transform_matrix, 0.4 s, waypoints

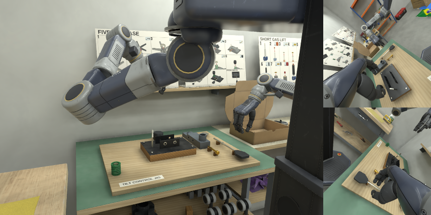R 449 -157 132, 0 0 -100, -20 98 0, 19, tips 15 30 124, 24 64 125, 6 64 125, -10 40 66, -21 39 59. L 435 257 315, 16 -4 -99, -15 99 -6, 55, tips 15 -12 124, 24 -82 125, 6 -82 125, -10 -40 66, -21 -39 60. Base. Camera -419 366 448, 96 -16 -22, -17 -99 1
right matrix: -0.981 -0.195 0.000 0.449 -0.195 0.981 0.001 -0.157 0.000 0.001 -1.000 0.132; gripper: 0.019; thumb: 0.015 0.030 0.124; index: 0.024 0.064 0.125; middle: 0.006 0.064 0.125; ring: -0.010 0.040 0.066; little: -0.021 0.039 0.059
left matrix: -0.976 -0.154 0.155 0.435 -0.162 0.986 -0.035 0.257 -0.148 -0.059 -0.987 0.315; gripper: 0.055; thumb: 0.015 -0.012 0.124; index: 0.024 -0.082 0.125; middle: 0.006 -0.082 0.125; ring: -0.010 -0.040 0.066; little: -0.021 -0.039 0.060
base: 0.000 0.000 0.000

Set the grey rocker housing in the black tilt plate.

right matrix: -0.981 -0.195 0.000 0.449 -0.195 0.981 0.002 -0.157 0.000 0.002 -1.000 0.132; gripper: 0.021; thumb: 0.015 0.028 0.124; index: 0.024 0.065 0.125; little: -0.021 0.039 0.060
left matrix: -0.935 0.290 0.205 0.467 0.286 0.957 -0.051 0.180 -0.211 0.010 -0.977 0.263; index: 0.024 -0.081 0.125; middle: 0.006 -0.081 0.125
